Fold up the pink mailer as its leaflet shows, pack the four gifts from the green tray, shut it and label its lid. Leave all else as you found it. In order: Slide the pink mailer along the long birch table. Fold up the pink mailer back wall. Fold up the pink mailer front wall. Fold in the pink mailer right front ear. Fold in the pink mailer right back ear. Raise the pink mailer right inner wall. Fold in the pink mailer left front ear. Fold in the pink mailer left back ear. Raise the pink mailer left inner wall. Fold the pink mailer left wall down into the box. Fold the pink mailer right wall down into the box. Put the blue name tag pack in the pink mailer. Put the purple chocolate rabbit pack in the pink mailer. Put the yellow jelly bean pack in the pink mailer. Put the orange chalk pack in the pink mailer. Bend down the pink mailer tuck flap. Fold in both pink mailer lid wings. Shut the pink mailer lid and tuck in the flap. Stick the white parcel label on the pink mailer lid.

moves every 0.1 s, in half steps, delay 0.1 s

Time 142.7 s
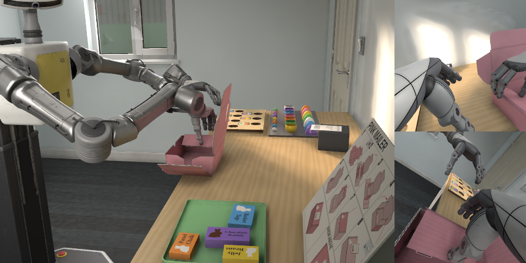C516 R504607608510596526534472590074t511505634i525595635m506595635r489596631e424582518 L506590652517578440410536523093t510503634i524395637m506392635r488392632e419564757

R497510501473494510500t501505500i500495500m500495500r500495500 Lt502491500i500507499m500511500r500510500
R497510501474492508500t501505500i500495500m500495500r500495500 Lt502491500i500508500m500511500r500511500
R496510500478492506500t501505500i500495500m500495500r500495500 Lt502490500i500509500m500511500r500511500
R495510497481490505500t501505500i500495500m500495500r500495500 Lt502490500i500510500m500510500r500511500
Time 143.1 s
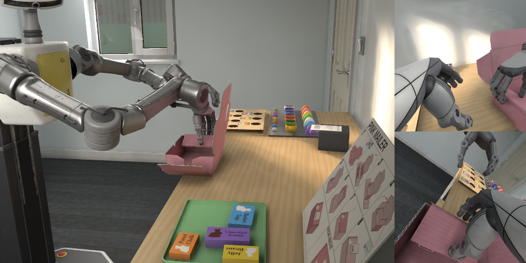C516 R503610608502600506530493595060t512512634i524588635m506588636r489589631e431574524 L506590652517578440410536523066t512489634i525406636m506408635r489408632e419564757

R495510497481490505500t501505500i500495500m500495500r500495500 Lt502490500i500511500m500510500r500510500
R497508498484490504500t501505500i500495500m500495500r500495500 Lt502491500i500511500m500511500r500510500
R497510498486492504500i500495500m500499500r499500500 Lt501491500i500511500m500511500r500510500
R496510495489494503500t501505500i500501500 Lt501491500i500511500m500511500r500511500
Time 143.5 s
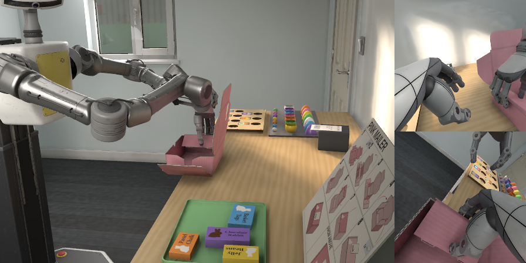C516 R503612608499600495523506597053t513515634i525584635m506584636r489584631e434569528 L506590652517578440410536523040t514478634i525421636m506422635r489421632e419564757

R496514495r500502500 Lt501491500i500510500m500510500r500511500
R498514496497498501500 Lt502491500i500510500m500511500r500511500
R498516499t500506499i500495499m500497499r500499500 Lt502490500i500508500m500505500r500506500
R499514502t500505500i500494500m500496499 Lt501491501i500506500m500506500r500506500
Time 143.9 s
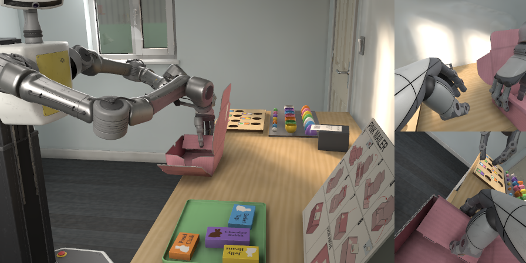C516 R502615607498600491521509597050t514519633i525585635m506585635r489586631e435569530 L506590652517578440410536523015t516466634i525433636m506435636r489434632e419564757

R500512504t500504500i500494500m500496499 Lt500497500i500505499
R500508504t499504500m500496500r500499500 L495498497501498498500t500499500i500502500m500501500
R500506504t499505500i500496500 L489498491507496492500t500494498i499505499m500502499
R500504504t499505499i500496499r500499500 L480498482513492485500t500498500i500501500m500501500
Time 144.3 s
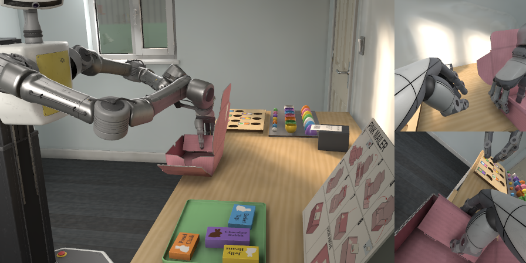C516 R503617608498600491521509597043t514522634i525581635m506581635r488585631e435570531 L505590651519579442410538522006t517461634i525438635m506438635r489438632e419566757

R500502504498500499500t499505499i500496499m500497500 L467498470523488472500
R499498506497500501500t499505500r500499500 L456498456532482463500
R499496506497500501500t499505500 L448498450539478456500
R499496506497500501500t499506499i500497500r500499500 L446500446542476450500e538590421
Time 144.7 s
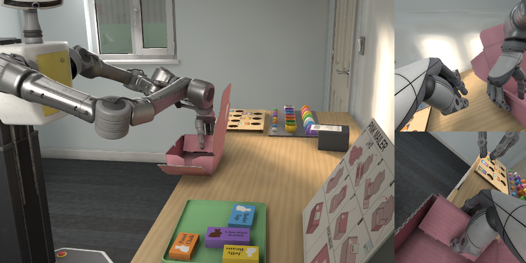C516 R503617609497599489521511597040t514523634i525579635m506579635r488584631e435570532 L500590646539582458417551521005t517460634i525439635m506439636r489438632e420576752

R497498505496500500500t499508498i500496500m500497499r500499500 L443502442543476449500e543590405
R496498507t499509498i499495499r500499500 L443504435541476452500e545586390
R495496504t499509498i499494499m500496499r500498500 L450510426532482463500e540576382
R496496502498500499500t499509498i499494499 L461516420523488476500e531562389
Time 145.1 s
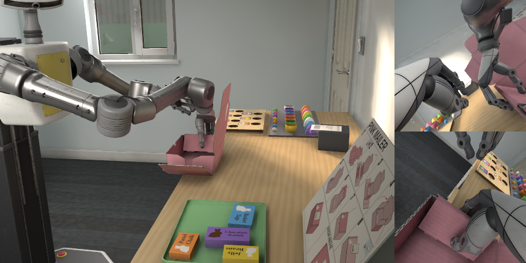C516 R503617611497599487521513597036t515526633i525577635m506578635r488582631e437569535 L489591634572569493435571527005t517460634i525439635m506439636r489438632e430598728

Rt499510498i500494499m500496499r500498500 L472518429511494488500e523544412
Rt498511498i500494499m500496499r500498500 L482514443
Rt498511498i500493499m500496499r500498500 L490508469
Rt498511498i499492499m500495499r500497499
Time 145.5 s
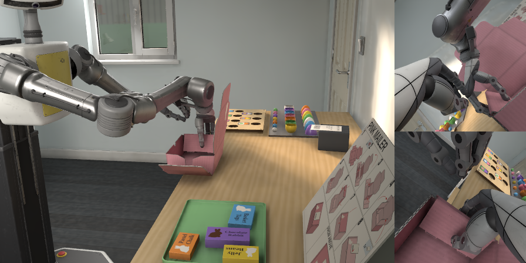C516 R503617611497599486521514597029t515530633i525575635m506576634r489580631e437569535 L486594622576565498438573528005t517460634i525439635m506439636r489438632e433605714

Rt498512497i499491499m500494499
Rt498513496i499491498m500494499r500498500
Rt497514496i499491498m500494499
Rt497515496i499491498m500495499r500498500
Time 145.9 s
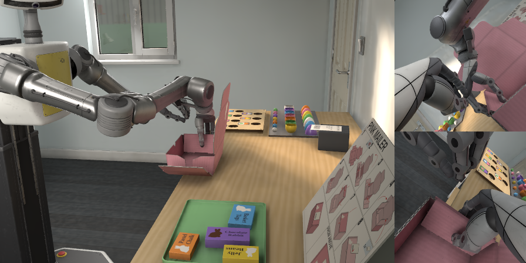C516 R503617611498599486521514597021t516533632i524571634m506571634r489577631e437569535 L486594622576565498438573529005t517460634i525439635m506439636r489438632e433605714

Rt497515496i499491498m500495499r500497500
Rt497516495i499490498m500494499
Rt497517494i499489497m500494498r500498500
Rt497519494i499488497m500493498r500497500
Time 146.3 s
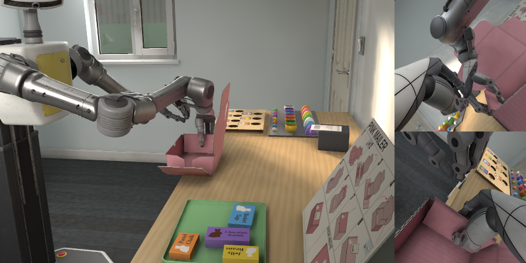C516 R503617611498599486521514597016t516535633i524568634m506568634r489574631e437569535 L486594622576565498438573529005t517460634i525439635m506439636r489438632e433605714

Rt497520493
Rt496521492i499488496m500494498r500497499
Rt496522491i499487496m500493498r500497499
Rt496523491
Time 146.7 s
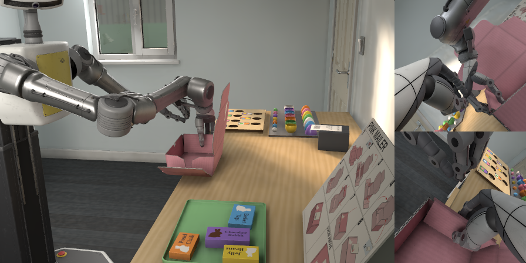C516 R503617611497599486521514597013t516537633i525566634m507567634r489571630e437569535 L486594622576565498438573529005t517460634i525439635m506439636r489438632e433605714

Rt496524490i498487496m500493498
R497496498t496526489i498486495m499492497r500498500
Rt496527488
Rt496528488i498485495m499491497r500498500
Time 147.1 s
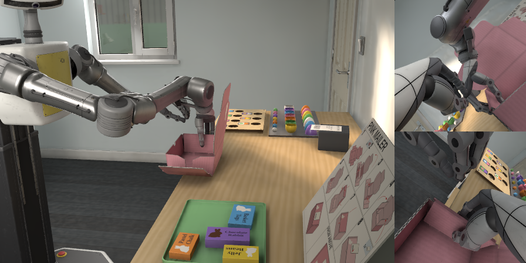C516 R503617611498599486521514597012t517537633i525565634m506566634r489569630e437569535 L486594622576565498438573529005t517460634i525439635m506439636r489438632e433605714

Rt496529488r500498500
Rt496530487i498484494m500491497r500498500
Rt496531486i498482493m500490496r500498500
Rt498527488i498484494m500491496r500498500
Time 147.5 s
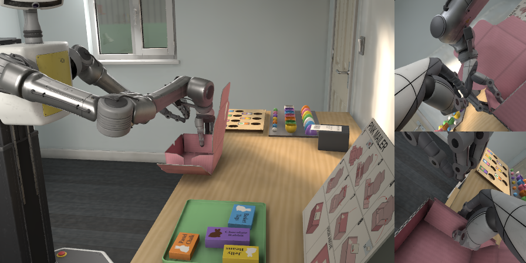C516 R503617611497599487521514597010t517539633i525564634m507565634r489566630e437569534 L486594622576565498438573529005t517460634i525439635m506439636r489438632e433605714

Rt498512496i499494498m500496499r500499500
Rt500499500i499501500m499500500r500501500
Ri499501500m499501500
Rt500501499i500501500m500501500r500502500
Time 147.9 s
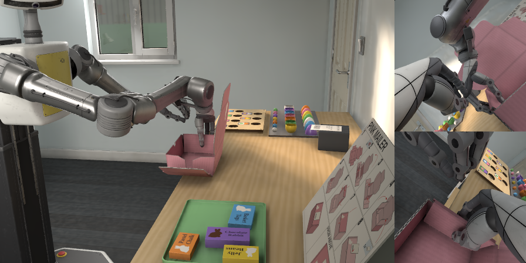C516 R503616611498599486521514597016t516535634i525566635m506567635r489567630e437569535 L486594622576565498438573529005t517460634i525439635m506439636r489438632e433605714

Rt500502499i500501500m500501500r500502500
Rt500501499i500502499m500502499r500503500
Rt500500499i500503499m500503499r500503500
Rr500501500
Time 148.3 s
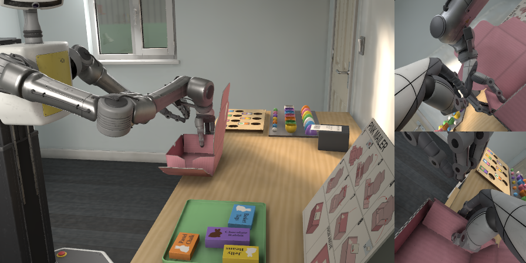C516 R503616611498599486521514597020t516533633i525569635m506570635r489569630e437569535 L486594622576565498438573529005t517460634i525439635m506439636r489438632e433605714

hold
Rt500499500i499504501m500502500r500501501
Rt500504500i499500500m500500501r500498501
Rt501511498i499495499m500497499r500499500
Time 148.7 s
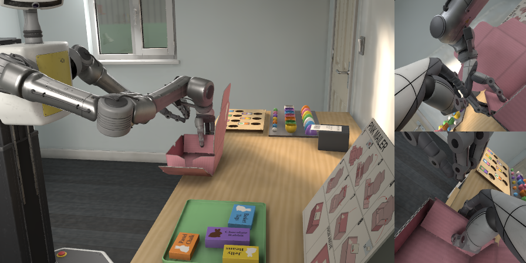C516 R503616611497599486521514597026t515531633i525573635m506573635r489572631e437569535 L486594622576565498438573529005t517460634i525439635m506439636r489438632e433605714

Rt502520494i499489497m500494498r500496499
Rt503530488i499484495m500490496r500494498
R497496498t503531486i499482494m500490497r500494498
Rt502528487i498482494m500490497r500494498
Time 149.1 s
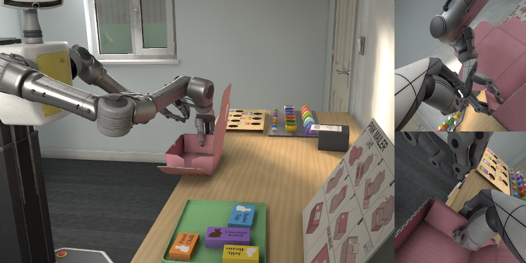C516 R503616611498599486521514597010t517541631i525567633m507567633r489567630e437569534 L486594622576565498438573529005t517460634i525439635m506439636r489438632e433605714

Rt502527487i498482494
R497496501t502528486m499491497r500496499
Rt502530485i498482493m499491497
Rt502531485
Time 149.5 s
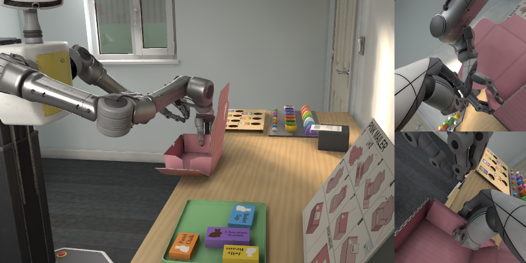C516 R503616611497599487521514597008t517541632i524565633m506565633r489565630e437568534 L486594622576565498438573529005t517460634i525439635m506439636r489438632e433605714

Rt502531485i498482493m500491497
Rt502531485i498481493m500490497r500498500
Rt502531485
Rt502531484r500497499
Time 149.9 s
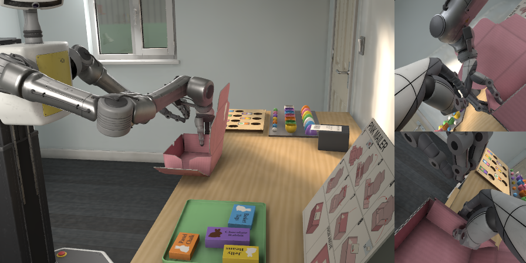C516 R503616611498599487521514597007t517541632i524565634m506565634r489564630e437568534 L486594622576565498438573529005t517460634i525439635m506439636r489438632e433605714

Rt501531484r500497499
Rt501527488i499484494m500492497
Rt500512496i500493498m500497499r500499500
Rt500500499i499500500m500501500r500501500
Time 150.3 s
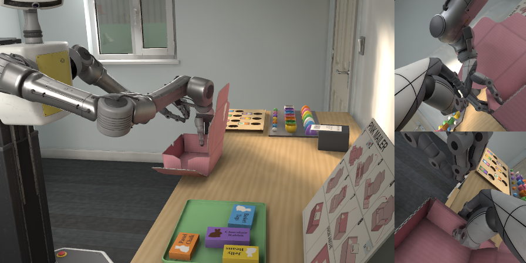C516 R503616611498599487521514597008t517541633i524565634m507565634r489564630e437568534 L486594622576565498438573529005t517460634i525439635m506439636r489438632e433605714

Rt500500499i499501500
Rm500501500r500501500
Rt500502500i500500499r500501500
Rt500501500i500502500m500502500r500503500
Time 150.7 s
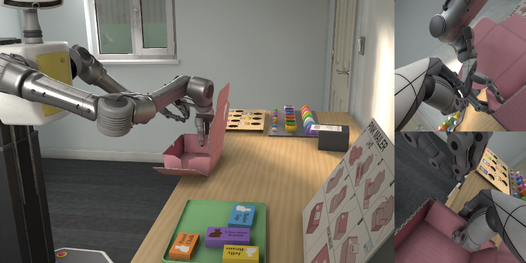C516 R503616611498599486521514597014t516537633i523567634m507567635r488566630e437568534 L486594622576565498438573529005t517460634i525439635m506439636r489438632e433605714

Rt500499500i500503500m500504500r500504500
Rt500500499i500503500m500503499
Rm500502499
Rt500502498
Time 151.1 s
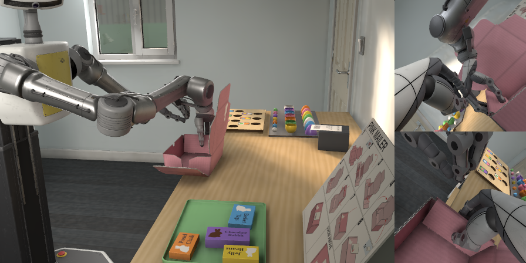C516 R503616611497599486521514597021t516534633i523572635m507571635r488570630e437568535 L486594622576565498438573529005t517460634i525439635m506439636r489438632e433605714

hold
Rt499496501i502503501m500500501r500502501
Rt500502500i501500500r500501501
Rt501512498i500494499m500497500r500499500
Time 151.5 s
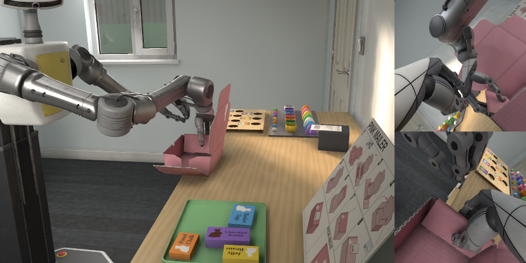C516 R503616611498599486521514597025t516532633i525574635m507573635r488572631e437568535 L486594622576565498438573529005t517460634i525439635m506439636r489438632e433605714

Rt502522493i499488497m500494498r500497499
Rt501519494r500497499
Rt500515495i499490497m500495498
Rt501524489i498484495m499492497r500497499
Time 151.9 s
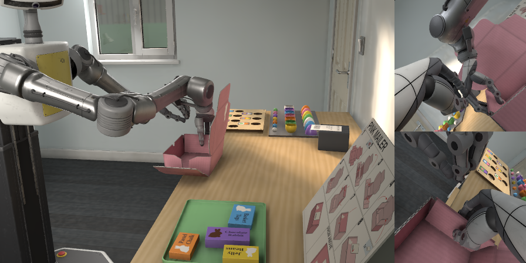C516 R503616611497599486521514597013t517541632i524569634m507569634r488569630e437568535 L486594622576565498438573529005t517460634i525439635m506439636r489438632e433605714

R497496498t502526488i498483494r500496499
Rt502528486i498481493m499490496
Rt502528486i499481493m500490496
Rt502528486i499480493m500490497r500498500
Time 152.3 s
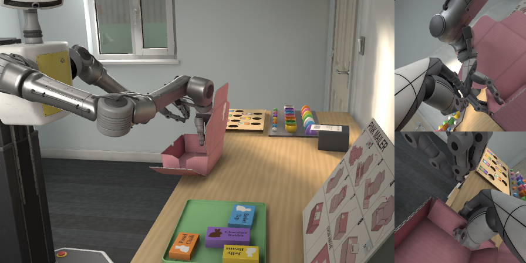C516 R503616611498599486521514597008t517543631i524567634m506566633r488566630e437568534 L486594622576565498438573529005t517460634i525439635m506439636r489438632e433605714

Rt501529486
Rt502530485
Rt502531485m500490496r500497499
Rt501531485i497481493m500489496
Rt501531485
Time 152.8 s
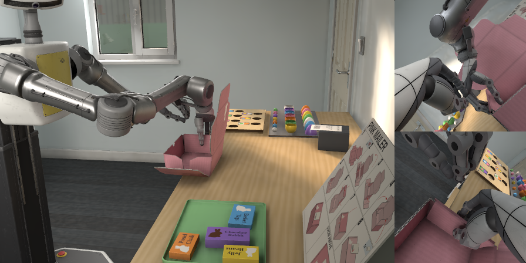C516 R503616611497599486521514597007t517542632i526566634m507566634r488566630e437568534 L486594622576565498438573529005t517460634i525439635m506439636r489438632e433605714

Rt501531485r500497499
Rt501531484
Rt500524489i497486495m499492497
Rt500508497i499495498m500497499r500499500
Rt500499500i501500500m500501500r500501500
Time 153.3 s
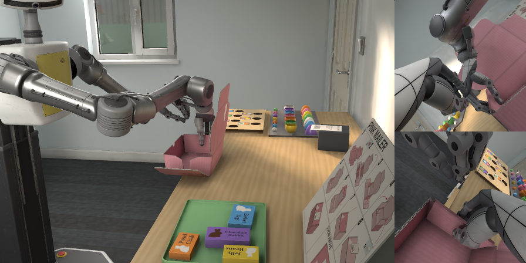C516 R503616611498599486521514597008t517541633i525566635m507566635r488565630e437568534 L486594622576565498438573529005t517460634i525439635m506439636r489438632e433605714

Ri501500500
Ri500501500r500501500
Rt500501499m500501499r500501500
Rt500499499i500502499m500502499r500503500
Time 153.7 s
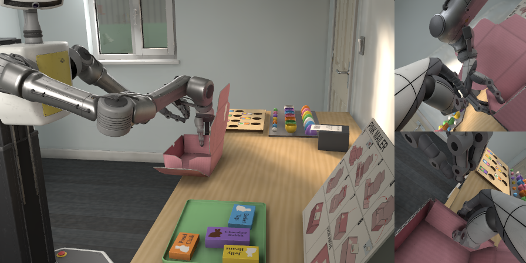C516 R503616611497599486521514597014t517538633i526569635m507568635r488567630e437568534 L486594622576565498438573529005t517460634i525439635m506439636r489438632e433605714

Rt499494500i500504500m500505500r500505500
Rt499493500i499505500m500505500r500505501
Rt499493501i499505501m500503501
R498498499t499494501i500502501m499500501r500501501
